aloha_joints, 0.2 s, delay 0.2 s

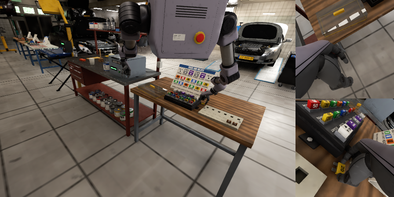R joints 6 33 57 75 -58 -82, 394 -472 10, -1 0 -100, 70 71 -1, 13, tips 15 25 124, 22 63 125, 5 43 72, -11 40 64, -27 37 57. L joints 55 -1 32 6 -90 -46, 598 258 217, -46 34 -82, -51 65 56, 24, tips 15 -20 124, 23 -73 125, 5 -44 74, -11 -40 66, -27 -38 59. Torso joints 664. Base. Camera -666 255 631, 88 -16 -46, -16 -99 4
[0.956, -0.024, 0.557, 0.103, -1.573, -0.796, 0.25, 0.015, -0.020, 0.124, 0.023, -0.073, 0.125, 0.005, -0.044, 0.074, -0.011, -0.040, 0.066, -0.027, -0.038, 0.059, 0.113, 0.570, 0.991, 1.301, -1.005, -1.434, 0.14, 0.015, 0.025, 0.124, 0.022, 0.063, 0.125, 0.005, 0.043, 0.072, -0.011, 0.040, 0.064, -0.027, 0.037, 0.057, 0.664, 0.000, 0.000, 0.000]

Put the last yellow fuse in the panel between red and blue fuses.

[0.955, -0.024, 0.559, 0.103, -1.575, -0.796, 0.25, 0.014, -0.019, 0.124, 0.023, -0.073, 0.125, 0.005, -0.044, 0.075, -0.011, -0.040, 0.067, -0.027, -0.038, 0.059, 0.060, 0.596, 1.098, 1.306, -1.010, -1.369, 0.00, 0.017, 0.040, 0.120, 0.021, 0.052, 0.121, 0.005, 0.043, 0.067, -0.011, 0.040, 0.059, -0.027, 0.037, 0.054, 0.664, 0.000, 0.000, 0.000]
